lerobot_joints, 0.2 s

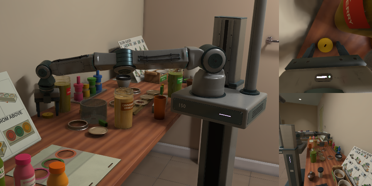R joints 45 89 -57 23 49 74 68, 458 -623 17, -11 -14 -98, -76 65 0, 72. Torso joints 555. Base. Camera 1465 585 569, -79 -54 -28, -57 82 3
{"j1.pos": 45.2, "j2.pos": 89.4, "j3.pos": -57.2, "j4.pos": 22.9, "j5.pos": 49.3, "j6.pos": 74.2, "j7.pos": 67.9, "grip.pos": 66, "t1.pos": 554.9, "forward.pos": 0.0, "left.pos": 0.0, "turn_left.pos": 0.0}

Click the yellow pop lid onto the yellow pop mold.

{"j1.pos": 45.1, "j2.pos": 89.5, "j3.pos": -57.1, "j4.pos": 23.0, "j5.pos": 49.3, "j6.pos": 73.9, "j7.pos": 67.9, "grip.pos": 66, "t1.pos": 554.9, "forward.pos": 0.0, "left.pos": 0.0, "turn_left.pos": 0.0}
